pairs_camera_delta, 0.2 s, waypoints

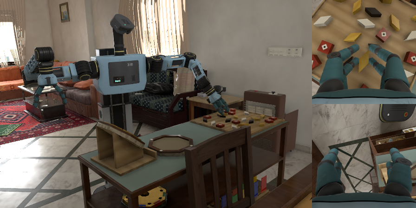R -497 -10 1299, 3 97 24, 89 -14 44, 112, tips 19 -66 131, 19 66 131, -19 66 131, -19 -66 131. L 423 44 1699, 60 80 -3, -36 23 -91, 20, tips 19 18 131, 19 -18 131, -19 -20 132, -19 19 131. Base. Camera 1342, -4 -97 -24

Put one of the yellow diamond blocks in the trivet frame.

R: position x=+0 y=+0 z=+0 rotation rx=-0.1 ry=+0.0 rz=+0.0 thumb thumb_x=+0 thumb_y=+0 thumb_z=+0 index index_x=+0 index_y=+0 index_z=+0 middle middle_x=+0 middle_y=+0 middle_z=+0 ring ring_x=+0 ring_y=+0 ring_z=+0 | L: position x=-10 y=-7 z=-10 rotation rx=+0.1 ry=+0.4 rz=+0.5 grip=+1 thumb thumb_x=+0 thumb_y=+0 thumb_z=+0 index index_x=+0 index_y=-1 index_z=+0 middle middle_x=+0 middle_y=+3 middle_z=-1 ring ring_x=+0 ring_y=-2 ring_z=-1 | base forward=+1 left=-1 turn_left=+0.0
